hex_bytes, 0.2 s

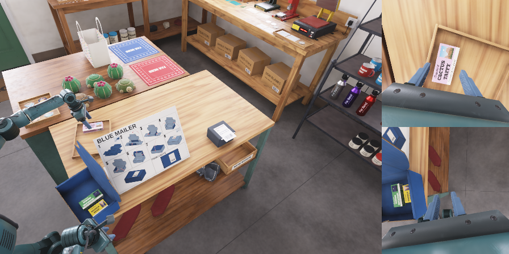R -275 941 332, 20 91 37, 75 11 -65, 28. L -548 987 970, 24 97 8, 29 1 -96, 72. Base. Camera 1054, 3 72 69, 100 -4 0

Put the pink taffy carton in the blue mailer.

800800800800800800BF27E080A9237F68547FD5FC800800800
